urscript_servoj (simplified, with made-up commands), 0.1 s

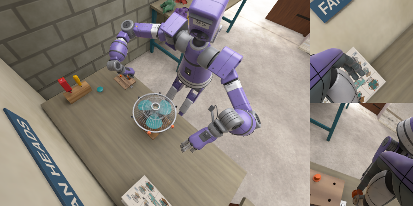R joints 81 69 -83 101 103 -99 -134, 308 -337 118, 1 0 -100, -97 25 -1, 2, tips 15 34 124, 16 58 126, 7 45 63, -10 42 56. L joints 56 62 -8 115 69 -88 14, 478 320 359, 10 -3 -99, -96 25 -10, 64, tips 15 -7 124, 24 -86 125, 7 -87 125, -10 -40 66. Torso joints 491. Base. Camera 760 291 1040, -41 -30 -86, -70 71 8
right: servoj([1.4094, 1.2045, -1.4569, 1.7563, 1.8022, -1.7279, -2.3403])
right: rq_move(249)
right: set_thumb([0.015, 0.034, 0.124])
right: set_index([0.016, 0.058, 0.126])
right: set_middle([0.007, 0.045, 0.063])
right: set_ring([-0.010, 0.042, 0.056])
left: servoj([0.9843, 1.0848, -0.1340, 2.0024, 1.2079, -1.5301, 0.2528])
left: rq_move(84)
left: set_thumb([0.015, -0.007, 0.124])
left: set_index([0.024, -0.086, 0.125])
left: set_middle([0.007, -0.087, 0.125])
left: set_ring([-0.010, -0.040, 0.066])
set_torso([0.491])
set_base([0.000, 0.000, 0.0000])

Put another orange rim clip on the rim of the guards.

right: servoj([1.4727, 1.1742, -1.4325, 1.8534, 1.9034, -1.7268, -2.1213])
right: rq_move(254)
right: set_thumb([0.016, 0.044, 0.121])
right: set_index([0.017, 0.049, 0.123])
right: set_middle([0.007, 0.044, 0.063])
right: set_ring([-0.010, 0.043, 0.056])
left: servoj([0.9840, 1.0852, -0.1332, 2.0030, 1.2083, -1.5298, 0.2531])
left: rq_move(83)
left: set_index([0.024, -0.085, 0.125])
